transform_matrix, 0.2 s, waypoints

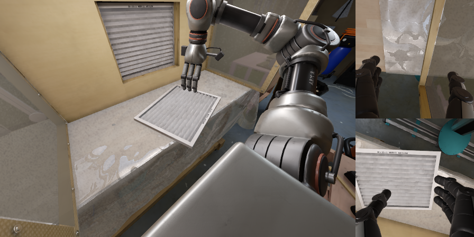R 432 -406 277, 0 0 -100, -44 90 0, 85, tips 0 -57 145, 23 46 147, 0 46 147, -23 46 147. L 582 262 270, 0 0 -100, 0 -100 0, 126, tips 0 76 145, 23 -74 147, 0 -74 147, -23 -74 147. Camera 113 -52 519, 55 -46 -70, -64 -77 0
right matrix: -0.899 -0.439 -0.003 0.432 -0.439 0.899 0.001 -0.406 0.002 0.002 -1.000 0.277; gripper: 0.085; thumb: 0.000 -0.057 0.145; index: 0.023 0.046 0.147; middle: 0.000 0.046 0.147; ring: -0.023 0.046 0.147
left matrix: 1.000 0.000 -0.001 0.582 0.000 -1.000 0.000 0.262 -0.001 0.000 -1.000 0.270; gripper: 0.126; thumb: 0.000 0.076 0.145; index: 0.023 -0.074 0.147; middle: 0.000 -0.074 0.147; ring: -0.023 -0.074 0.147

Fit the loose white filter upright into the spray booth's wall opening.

right matrix: -0.804 -0.595 -0.003 0.443 -0.595 0.804 0.000 -0.421 0.002 0.002 -1.000 0.247; gripper: 0.066; thumb: 0.000 -0.048 0.145; index: 0.023 0.034 0.147; middle: 0.000 0.034 0.147; ring: -0.023 0.034 0.147
left matrix: 1.000 0.001 0.000 0.582 0.001 -1.000 0.000 0.261 0.000 0.000 -1.000 0.270
